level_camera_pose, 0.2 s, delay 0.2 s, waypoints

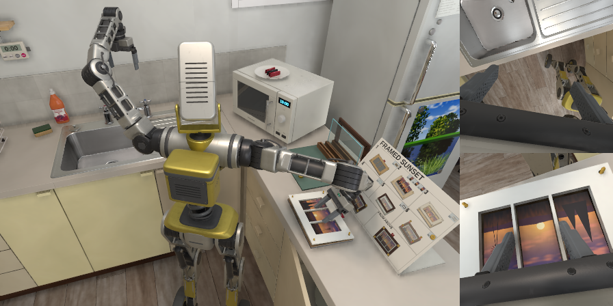R 367 970 862, -69 71 -14, -19 0 98, 67. L -473 507 1316, 0 100 0, 97 0 -23, 110. Base. Camera 1007, -1 60 80, 100 1 0
R592742466431571486481500598067 L382627579500600500597500477110 B500500500

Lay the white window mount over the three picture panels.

R592743466432572487481500598077
